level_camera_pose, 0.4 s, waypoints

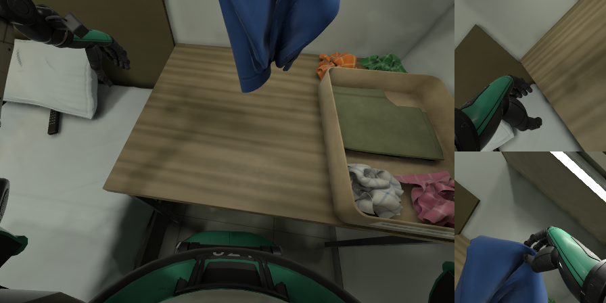R 101 74 426, -2 82 57, -2 -57 82, 2, tips 20 41 123, 30 57 126, 3 58 126, -13 53 123, -27 53 110. L -314 324 438, 0 100 -1, -30 -1 -95, 62, tips 15 -8 125, 21 -85 125, 4 -86 126, -12 -86 122, -27 -88 110. Base. Head 2 52. Camera 1253, 0 87 49, 100 1 0
R525518356498582557498443582002t500500500i500500500m500500500r500500500l500500500 L422581360500600499470499405062t500500500i500500500m500500500r500500500l500500500 B500500500 E500500

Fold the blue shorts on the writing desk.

R525518356498582557498443582000t501532483i490480491m502490495r501499499 L422581360500600499470499405063
